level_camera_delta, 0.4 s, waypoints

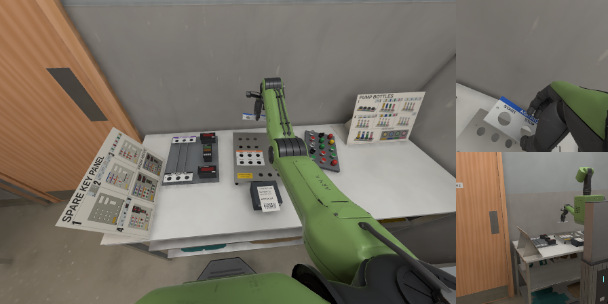R 152 478 655, -4 100 -3, 11 4 99, 38, tips 15 21 124, 23 72 125, 6 75 125, -10 43 56. Base. Camera 718, 0 76 65, 100 0 0

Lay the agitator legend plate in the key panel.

R465485516504488498485t500505499i499499500m500497499r500499501 B500500499
